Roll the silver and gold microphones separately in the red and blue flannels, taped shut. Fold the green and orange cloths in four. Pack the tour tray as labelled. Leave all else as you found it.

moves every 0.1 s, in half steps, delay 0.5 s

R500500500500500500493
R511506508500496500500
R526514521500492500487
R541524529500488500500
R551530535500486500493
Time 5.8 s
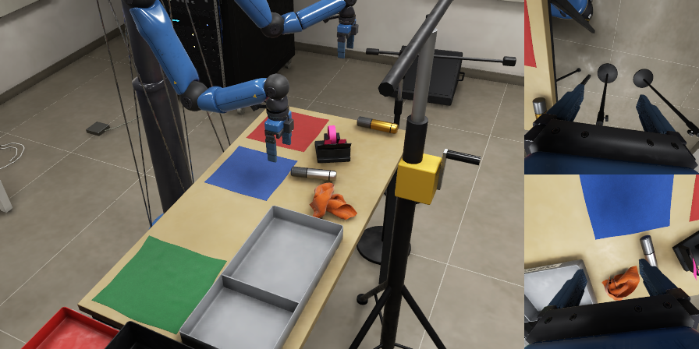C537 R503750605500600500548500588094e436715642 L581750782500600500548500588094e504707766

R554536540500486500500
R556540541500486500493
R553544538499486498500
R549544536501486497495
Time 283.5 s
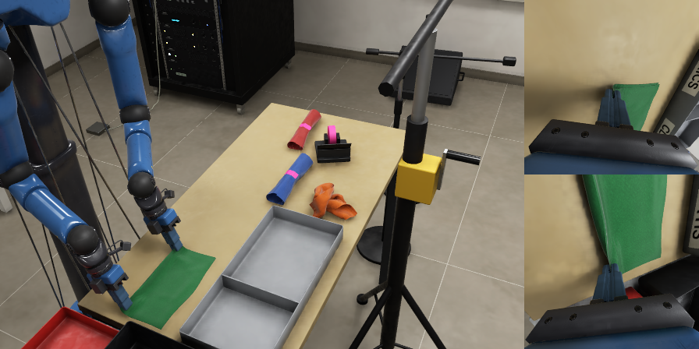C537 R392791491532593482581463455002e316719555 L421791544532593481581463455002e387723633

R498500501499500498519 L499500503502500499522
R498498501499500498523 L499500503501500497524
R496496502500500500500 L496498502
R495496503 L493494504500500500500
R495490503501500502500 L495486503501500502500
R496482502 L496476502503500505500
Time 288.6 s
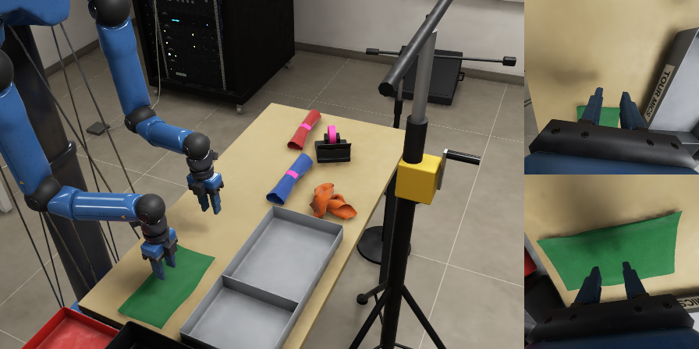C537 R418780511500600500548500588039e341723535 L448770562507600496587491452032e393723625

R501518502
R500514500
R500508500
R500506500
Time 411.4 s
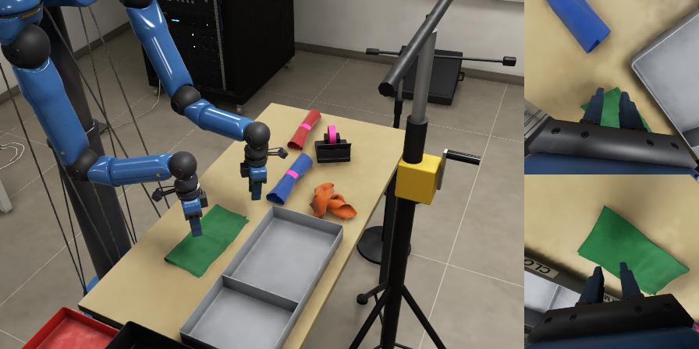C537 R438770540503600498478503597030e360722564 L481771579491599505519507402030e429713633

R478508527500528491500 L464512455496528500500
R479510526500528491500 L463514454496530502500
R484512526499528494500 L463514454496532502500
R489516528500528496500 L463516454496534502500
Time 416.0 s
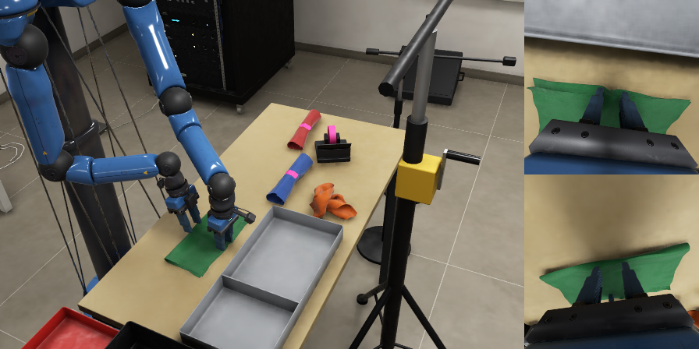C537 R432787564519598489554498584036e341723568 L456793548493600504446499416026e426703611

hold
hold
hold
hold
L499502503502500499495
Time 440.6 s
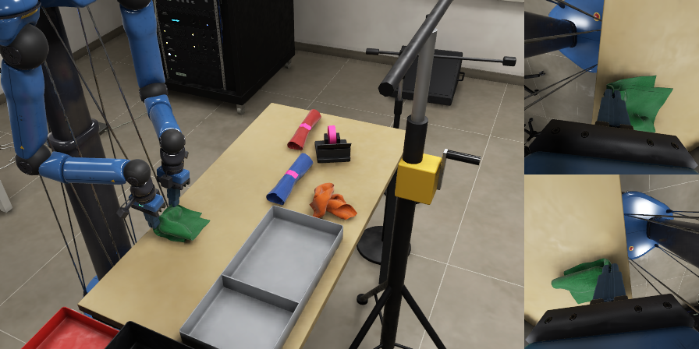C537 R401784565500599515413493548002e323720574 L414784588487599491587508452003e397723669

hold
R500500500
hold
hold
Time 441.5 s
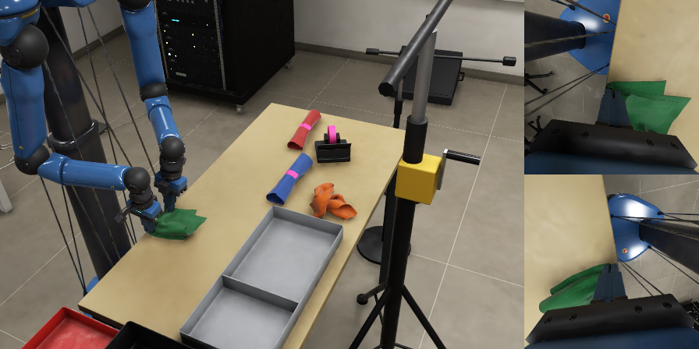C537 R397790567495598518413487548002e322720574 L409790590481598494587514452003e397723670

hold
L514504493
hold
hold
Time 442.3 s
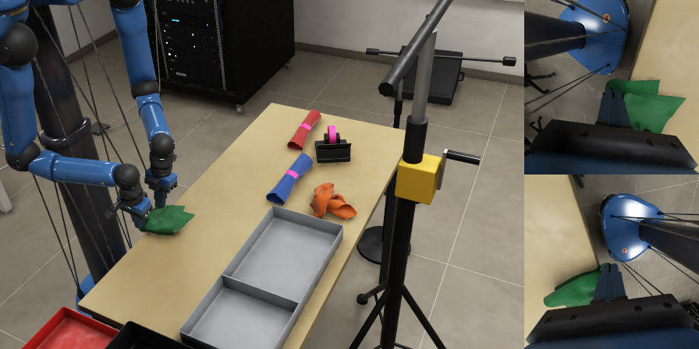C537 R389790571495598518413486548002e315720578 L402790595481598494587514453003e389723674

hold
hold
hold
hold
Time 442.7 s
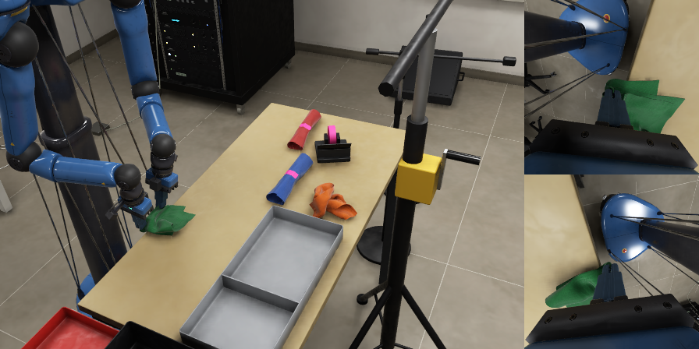C537 R389790572495598518413487548002e315720578 L402790595481598494587514453003e390723674

hold
hold
hold
hold
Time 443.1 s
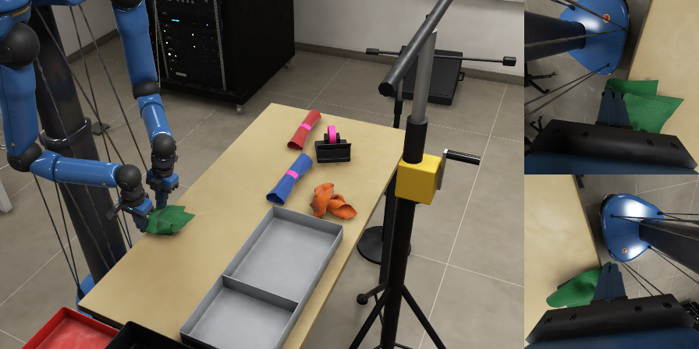C537 R390790571495598518413486548002e315720578 L402790595481598494587514453003e389723674

R504490498 L504490498
R504476498499500498500 L504476498499500498500
R507466496498500496500 L505466497498500496500
R509460496498500496500 L509460496498500496500
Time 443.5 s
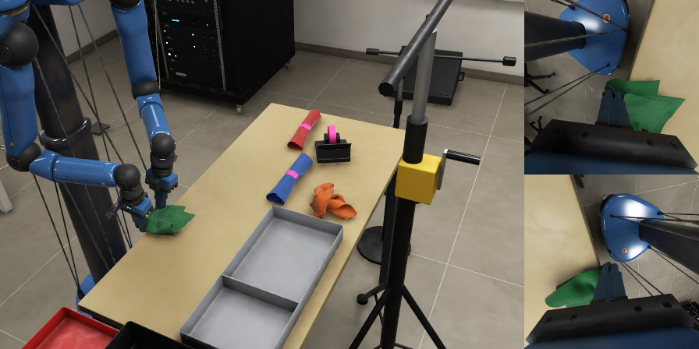C537 R389790572495598518413487548002e315720578 L401790595481598494587514452003e389723674

R513456494497500495500 L514456493498500496500
R515454490497500495500 L518454491497500495500
R522452487496500493500 L523452488496500493500
R529450486494500492500 L528448484495500489500
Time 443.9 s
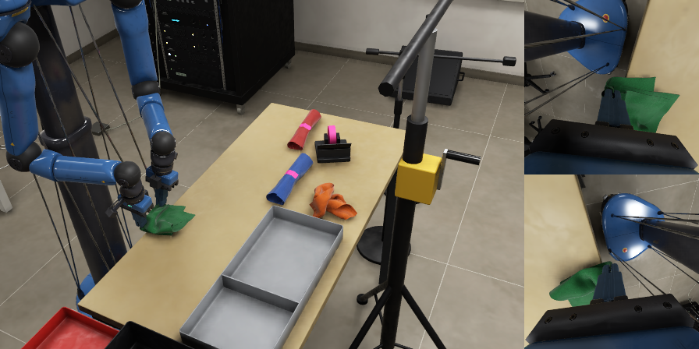C537 R390786571496598518413488548002e315720578 L402786595482598494587513452003e389723674

R536446482493500490500 L535446480494502487500
R542444477493500486500 L543444478493500486500
R547448474492500484500 L547446474493500486500
R549452473490500485500 L549452473493500486500
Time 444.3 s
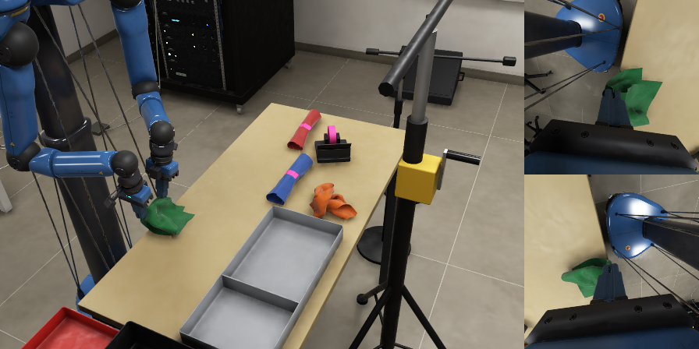C537 R392778570499599516413491548002e315720579 L405778593485599492587510452003e389723674

R553458471491500487500 L553458471492500484500
R556462469493500486500 L556462469492500484500
R560466468492500484500 L561466469492500484500
R563468466489500483500 L563468466491500482500
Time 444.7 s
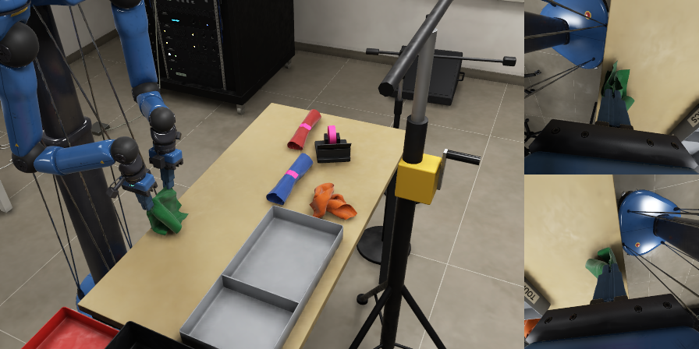C537 R401764565509599511412503548002e319721578 L414764588495599486588498452003e390723671

R565470465490500485500 L565472465491500482500
R565472465492500484500 L565474465492500484500
R563478466493500486500 L563476466491500487500
R560480468493500486500 L560480468491500487500
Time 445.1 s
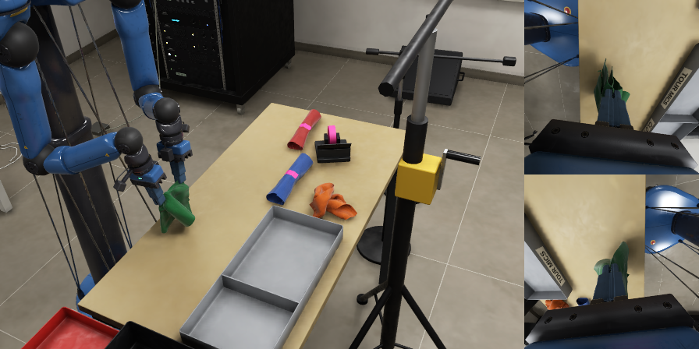C537 R413755558521598504414516548002e327723576 L426755582506598480586485452003e393723664

R558484469494500487500 L558484469494500487500
R558486469492500488500 L558486469494500487500
R560488468493500490500 L561486469494498487500
R558488469495500489500 L561488469495500489500
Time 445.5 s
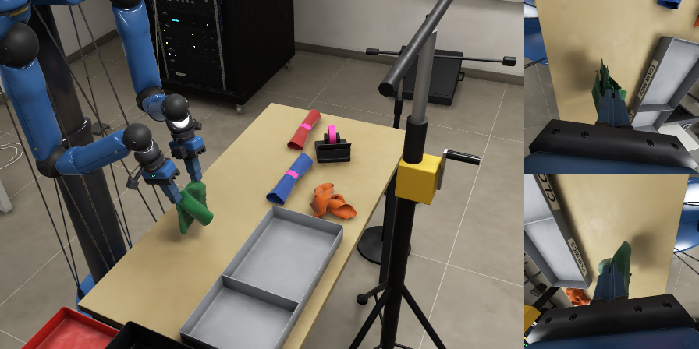C537 R428749551532595498416530546002e337723573 L441749574518595474584471453003e397723657

R554490470496502491500 L557490471496500491500
R550492475496500491500 L550492475494500492500
R541492479496500493500 L539494480495500494500
R529494486497500495500 L527496487498500496500
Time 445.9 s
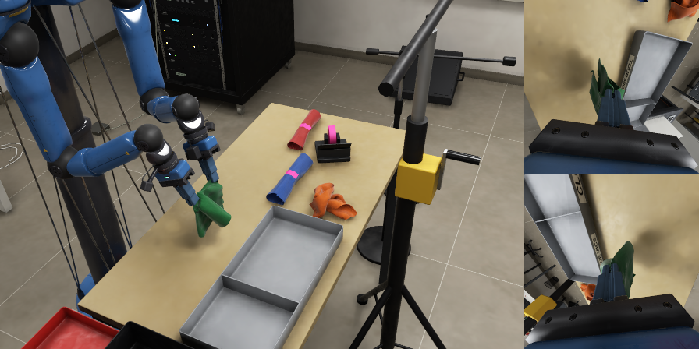C537 R441746543540591493419539544002e346723571 L454746567526591469581462455003e401721650

R513498494 L513496494
R501498497 L502498499499500498500
hold
hold
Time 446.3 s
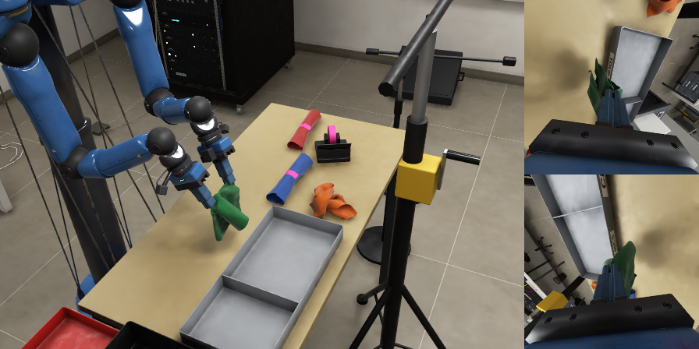C537 R453744537546588490422546543002e355722567 L466744560532588466578455457003e406719644

hold
hold
L500500500
R498500501 L497500499
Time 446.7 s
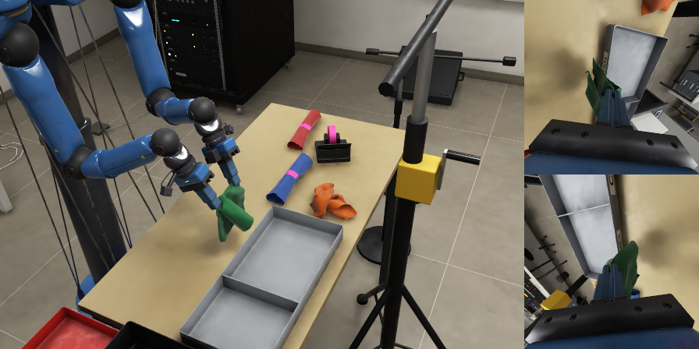C537 R456743536548587490423547542002e358721566 L469743559533588465578454457003e408719642

hold
hold
hold
hold
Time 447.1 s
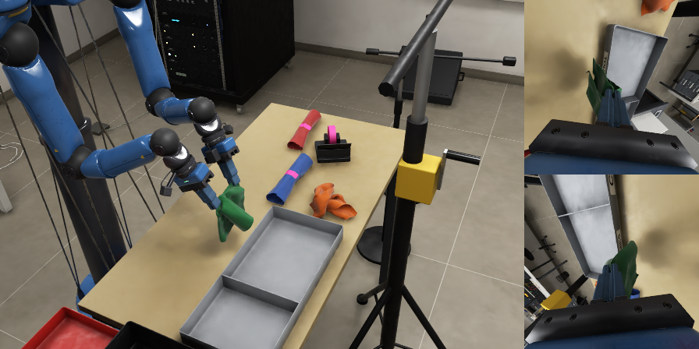C537 R456743536548587489423547543002e358721566 L469743559533588465577453457003e408719643

hold
hold
hold
hold
R517498489 L520498490
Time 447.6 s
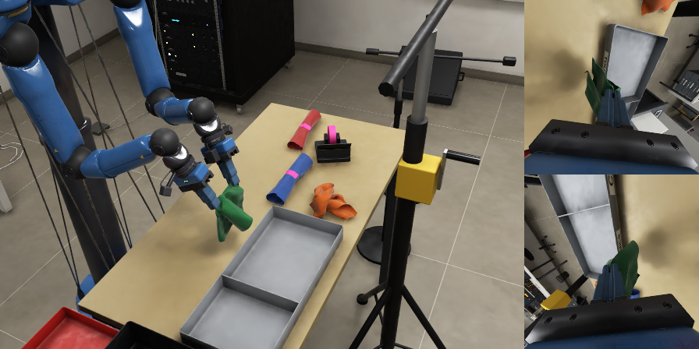C537 R456743536548587489423547543002e357721566 L468743559533588465577453457003e408719643

R538498478498502501500 L538496478
R554500470 L553498471498500501500
R561500465 L562500467
R559498466498500501500 L560498468
R553498471 L553498471
R546506475 L546508477497500499500
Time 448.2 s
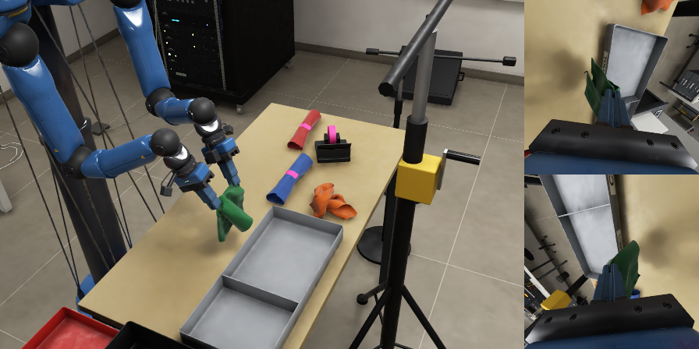C537 R457743535548587489423548542002e359721566 L470743558533588465577453457003e409718641

R538518478 L541516479
R531528482 L531526482
R522532487 L522532487
R505530497 L505530497
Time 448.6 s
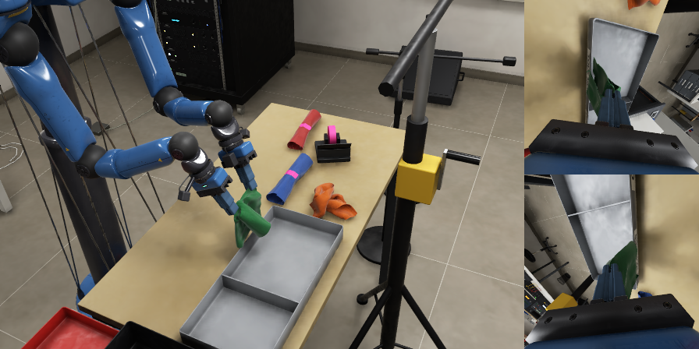C537 R468743529547587488423547543002e371717561 L481743552533588465578454457003e417713634

R487524506497502499500 L488524508499502498500
R471520514496502497500 L472520516496502497500
R462516522496500497500 L462518522
R458516523496500497500 L458516523496500497500
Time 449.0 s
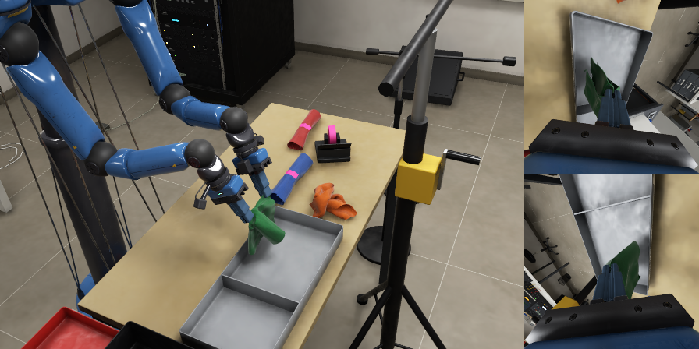C537 R479747523547588488423547542002e379713558 L492747546533587464578453458003e423709629

R460516522496502497500 L460516522
R462516522498500496500 L462516522498500496500
R462516519498500496500 L463514521498500496500
R461514520 L462514522498500496500
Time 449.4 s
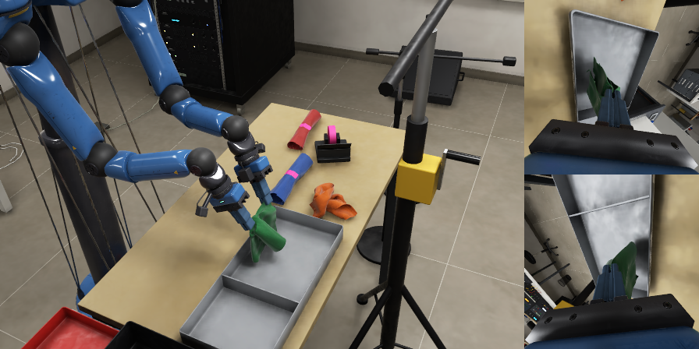C537 R478753523547587487423548543002e376715559 L490753547533587463577452458003e421711631

R460512522498500496500 L460512522498500496500
R460512522 L460512522
R460514522 L460512522499500498500
R462516522 L462516522
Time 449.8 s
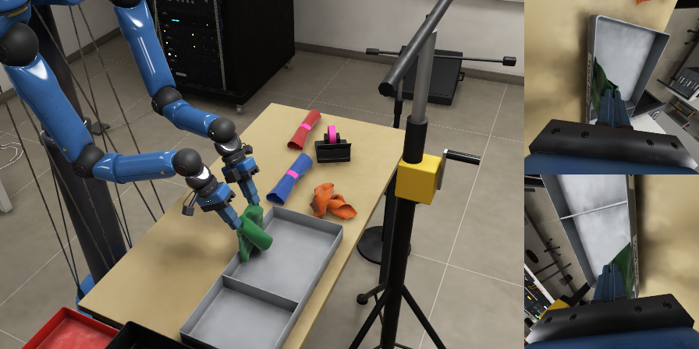C537 R470756528549586484425551542002e365719564 L482756551534585461576450458003e413716638

R462518522 L463518521
R463518521 L463518521
R462520519 L463520521
R464522518 L465522520
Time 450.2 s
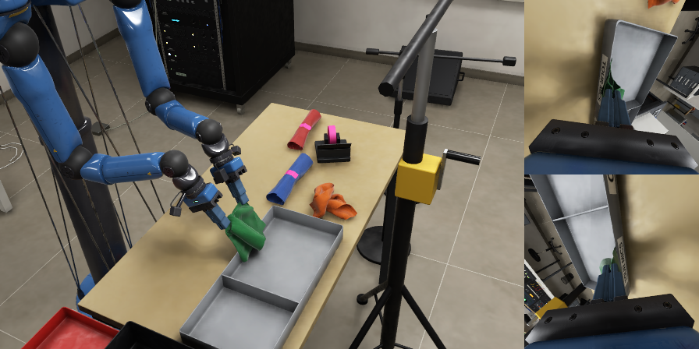C537 R461760533551584484426553541002e355722568 L474759556537584460575448459003e406720646

R469522518 L467520519
R481512512 L480514510
R493504504 L495504503
hold
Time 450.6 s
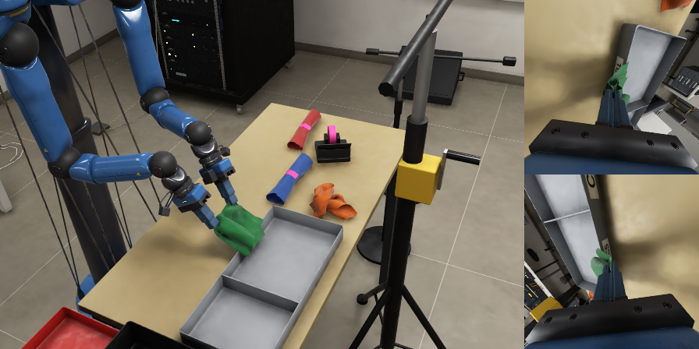C537 R451764538551584484426553541002e345723571 L464763561537584460575447459003e400722653

hold
hold
hold
hold
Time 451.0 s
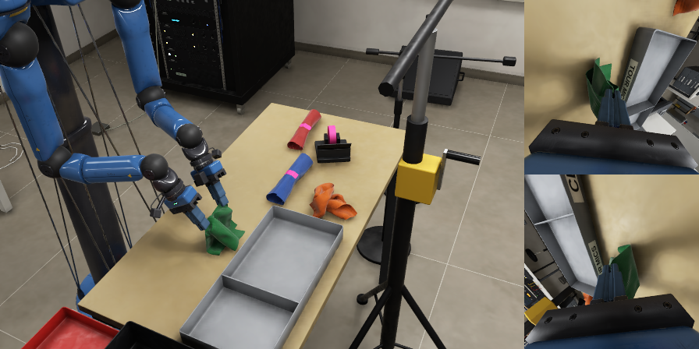C537 R445768542551584484426553541002e338723573 L457768565537583459574447459003e397723658

hold
R491508504 L491508504
R480516510 L481518512
R471522514 L472524516
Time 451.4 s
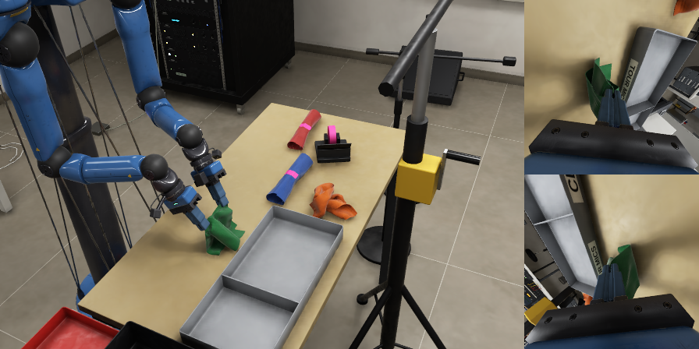C537 R445768542551584484426553541002e338723573 L458768565537584460575447459003e397723658

R467526519 L467526519500500500500
R463532521501500502500 L463530521501500502500
R463534521 L463532521
R465538520502500504500 L463536521502500504500
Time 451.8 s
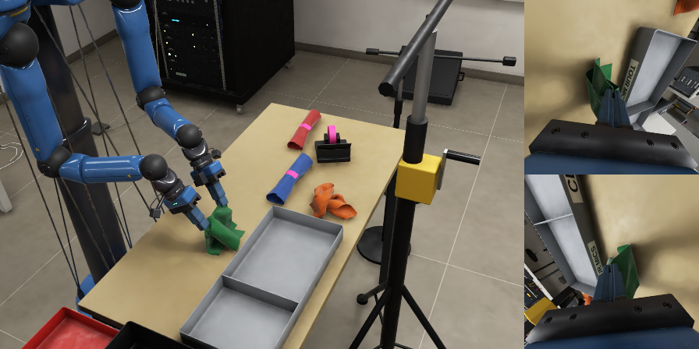C537 R444768542551584484426553541002e337723573 L457768565537584460575447459003e396723659

R464540518503500505500 L464540518503500505500
R464538518503500505500 L465540520504500507500
R465538520504500507500 L465536520504500507500
R467532519504500507500 L467532519504500507500
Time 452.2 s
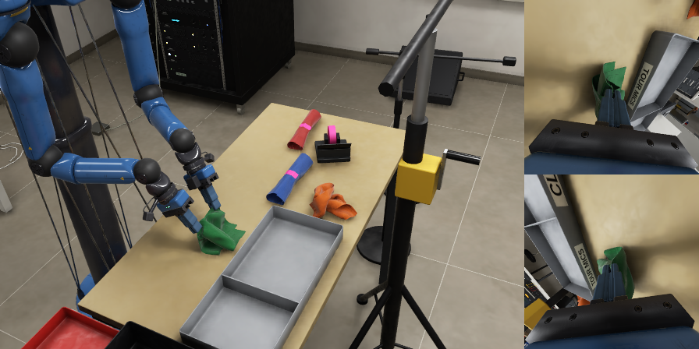C537 R437774546551585484426552541002e330723575 L450774569537584460575448459003e393723664

R468526516504500507500 L469526518504500507500
R473520513504500507500 L474520515504502507500
R479514513503500505500 L479516513503502505500
R487508506
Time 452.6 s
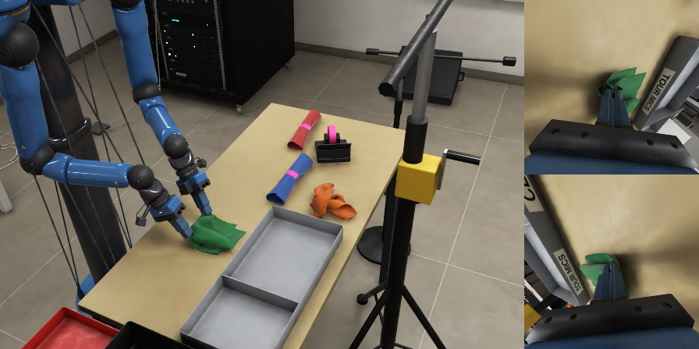C537 R429783550548587485424549542002e324722576 L442783573534586462577451458003e391723669

L496502502
hold
hold
hold
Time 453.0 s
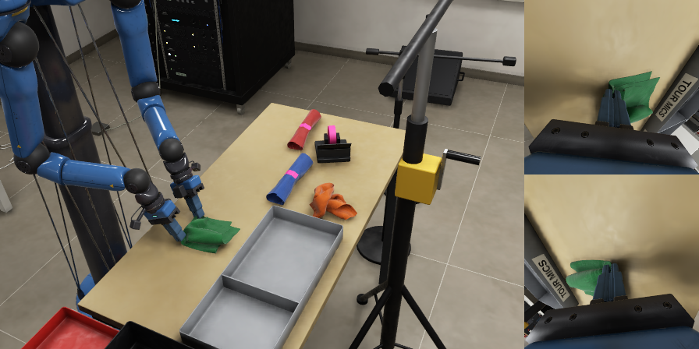C537 R423789554543589488422544544002e320721577 L435789577529589464579457457003e390723672

R500500500500500500507 L500500500500500500510
L500500500500500500506
hold
hold
hold
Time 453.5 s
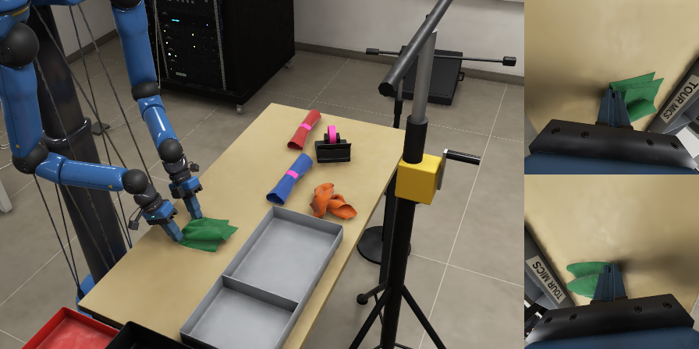C537 R421790555542590488421543544002e319721577 L434790578528589464579458456003e390723673

L500498500
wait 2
R501498502500500500509 L500500500500500500507
hold
R500498500 L500498500
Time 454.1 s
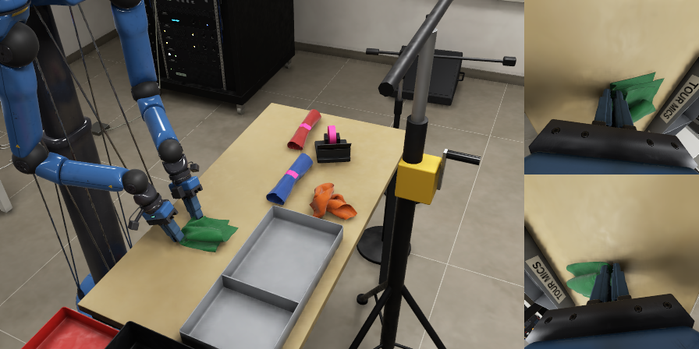C537 R421790555542590488421543544008e319721577 L434790578528589464579458456007e390723673

hold
R497498499 L500498500500500500505
R494490501 L498496501
R489480505500500500505 L497492504
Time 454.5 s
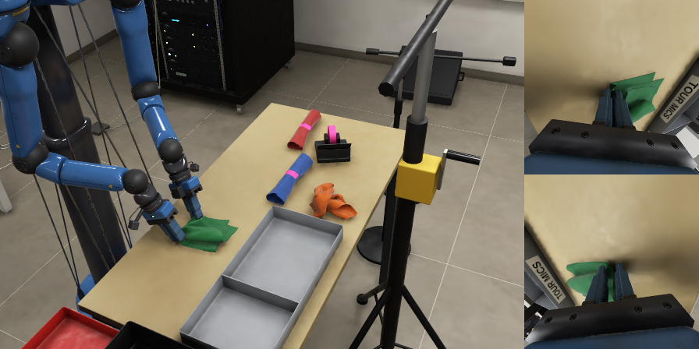C537 R421790555542590488421543544017e319721577 L434790578528589464579458456007e390723673

R487472504 L493484508
R486468503501500502506 L489478510500500500503
R491466496501502502500 L492474511
R494466487502504504508 L496472511501498502500
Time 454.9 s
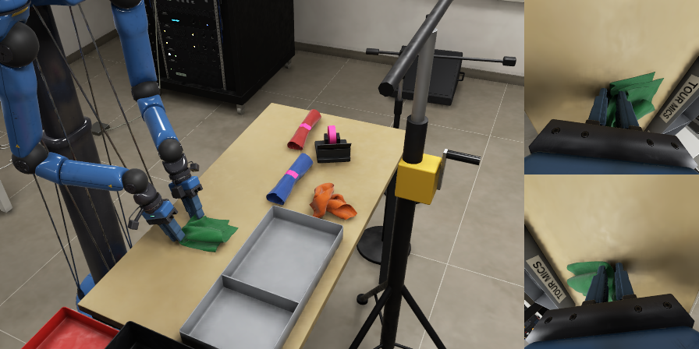C537 R421790555542590488421543544017e319721577 L434790578528589464579458456019e389723673

R494468479505506506500 L504474507502496504500
R495468471506508508500 L512478505501492506500
R495466467507512510500 L518478504498486510500
R492468466507512510503 L522476504498480514504
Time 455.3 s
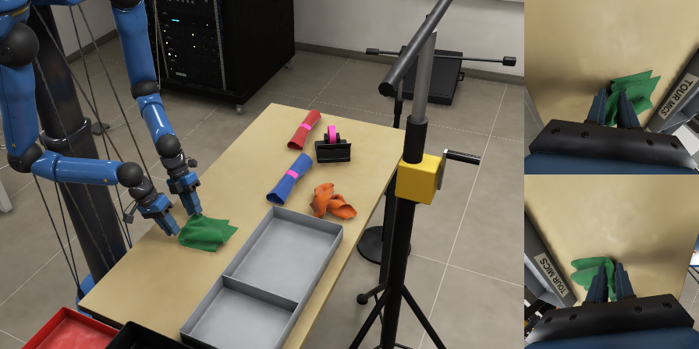C537 R418783555542590489421542544022e316720577 L432786580528589464579458456022e389723675

R492472466507512510500 L526476503500476518500
R493474468507512510500 L528478502499474521505
R495480473505510511500 L530478503500474522500
R496486479504508509500 L530480503500474522500
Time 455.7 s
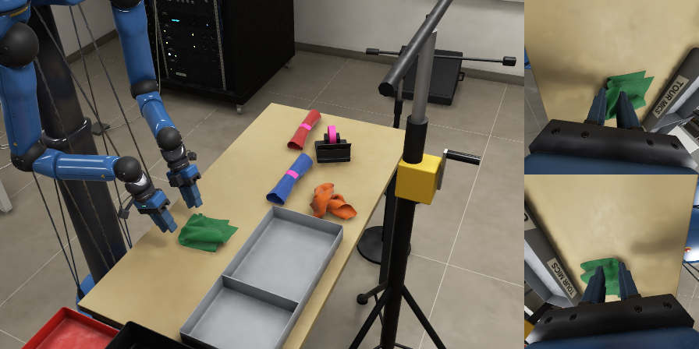C537 R417777551538592490421538549025e318721579 L433781581526590466582460459022e388723676

R498492487 L530482501499474521500
L527484500500476518503
L522488500500480513500
L516492501499484512500
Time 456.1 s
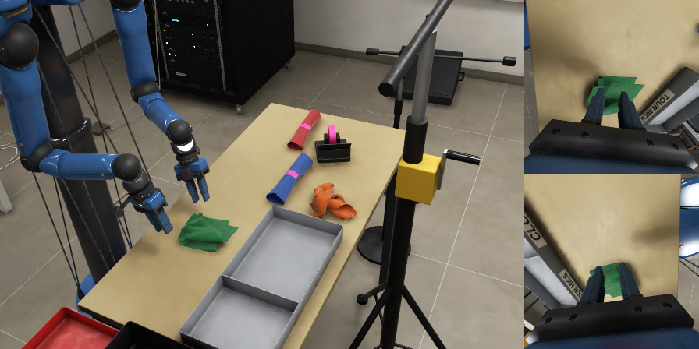C537 R415770543529595492424528559028e324722579 L439775582519593469594474477027e389723671

L508494503499490507500
hold
hold
hold
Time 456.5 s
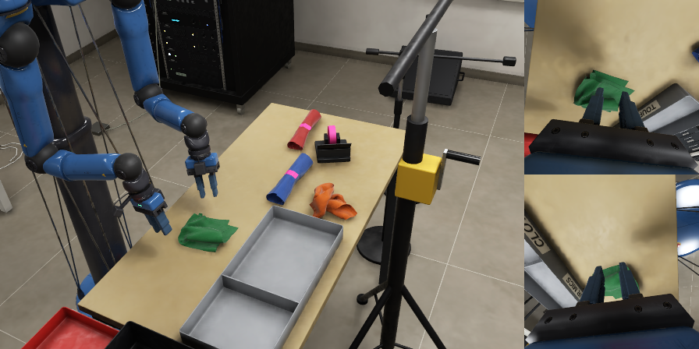C537 R415768541526596493425525561028e327722578 L446772582510595471599488495030e393723665

R508500503501508502500 L505496506502502499500
R517500507501518506503 L514492515504502500500
R525502510500524509500 L522490521506502499500
R528502511500528509500 L523488524505504497500
R530502514502530508500 L526484529505504497500
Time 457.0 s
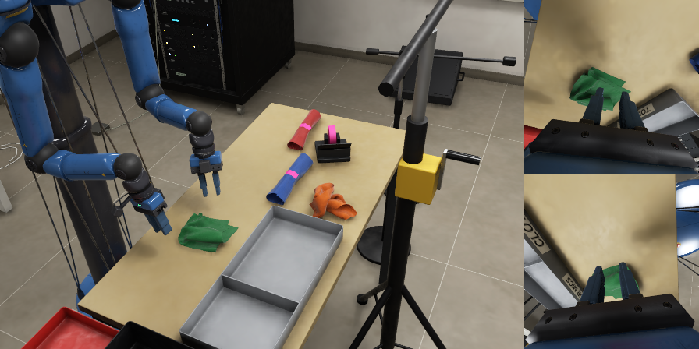C537 R415768541526596493425525561028e327722578 L447771583508596471600493501030e395723663

R532504515502532508500 L528482533508504498500
R533504517500534509500 L531482536510506497500
R533504517500534509500 L532482537510506497503
R533504517501534506500 L534480537510504497500
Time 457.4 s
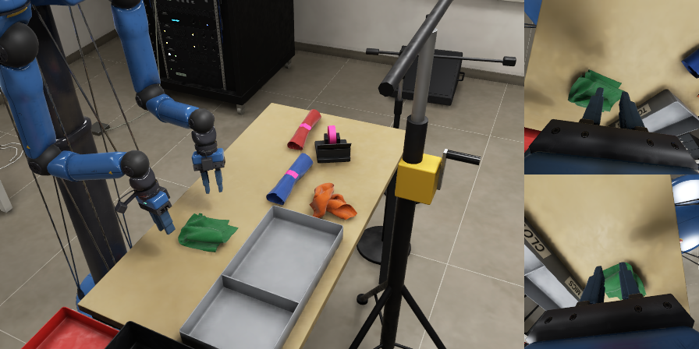C537 R418769542521597490432522570028e331723576 L450769585508596474600492500030e396723662

R531504518500532504500 L534480537510504497500
R528506520502530504500 L532480537508506498500
R527508518501528502500 L531480536508506498500
R526510521498528501500 L530482534509504496500
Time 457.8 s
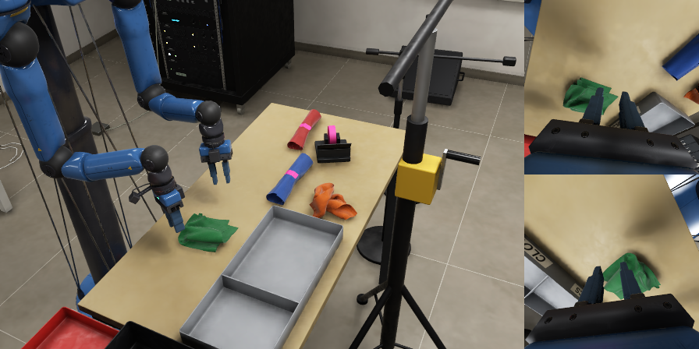C537 R424769545513598487447518583031e341723572 L455766591508597478599491496030e397723662

R526514521497528499500 L527484531507504496500
R527518522497528499500 L525484528506504499500
R527520522496530500500 L522486525506502499500
R527522522496530500500 L517490521505502497500
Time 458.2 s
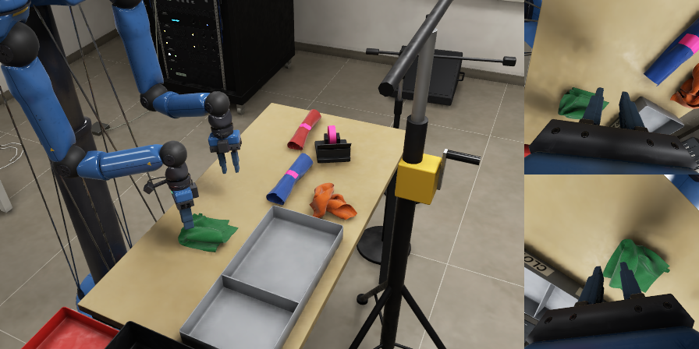C537 R431771549505599485469516594031e351723571 L463762600509598485599489491030e399723660

R524522521496526500503 L513492513504502498500
R521520519495524498500
R517518516495522498500
R513514513497516499500 L498500501
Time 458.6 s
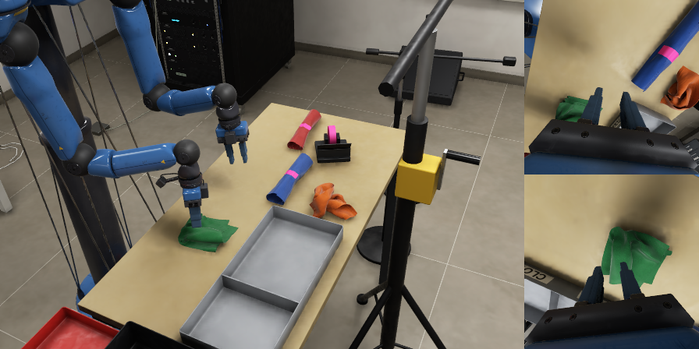C537 R437774553501599483490517598031e358721571 L469758607511599490598488487033e402722659

R510510511498512501500
R505506506
hold
hold
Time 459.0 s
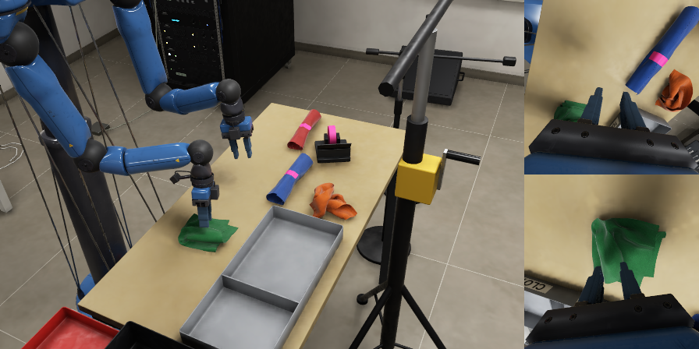C537 R443779558496598479514521597031e366720572 L473756611512599493598487485033e404722659

hold
hold
hold
R502510499
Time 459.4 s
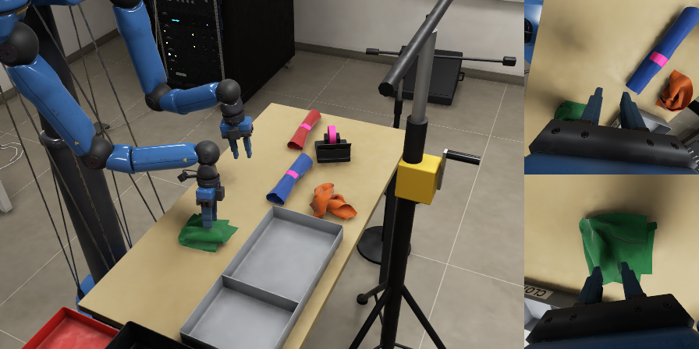C537 R446782561494597478523523594034e370718573 L473756611512599493598487485033e404722659

R503518501500500500503
R504524503
R504528504
R504524503
R503518501
R503508501
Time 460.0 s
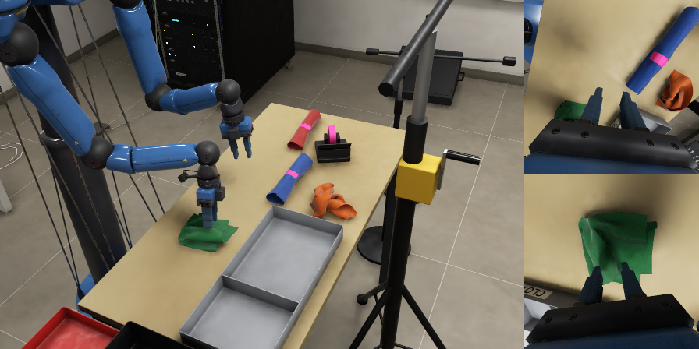C537 R446783561494597478523523595034e370718573 L473756611512599493598487485033e404722659

hold
hold
R498500501499500498494
hold
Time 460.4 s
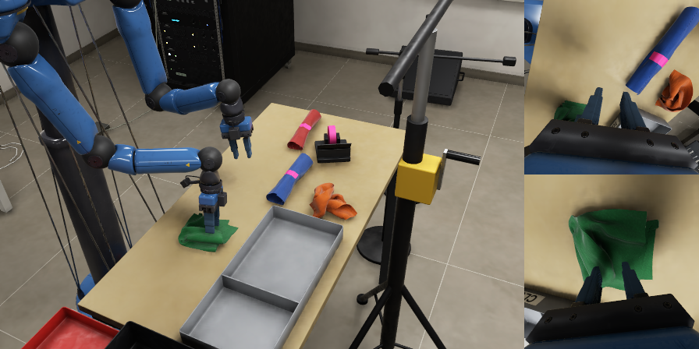C537 R447788561494597478523523595037e372717573 L473756611512599493598487485033e404722659

R500500500
hold
hold
hold
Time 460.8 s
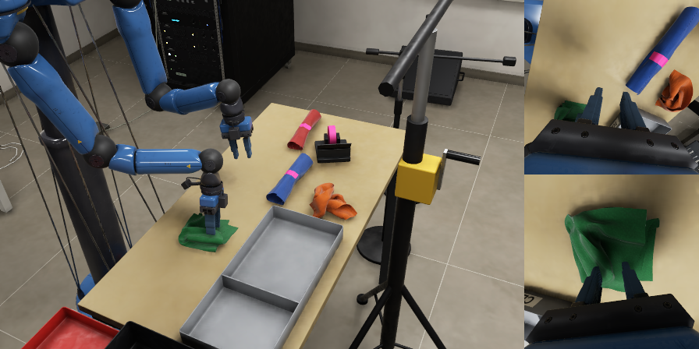C537 R447789561494597478523523595037e372717573 L473756611512599493598487485033e404722659

R500498500500500500495
R498500496
R497500495500500500494
R499500494
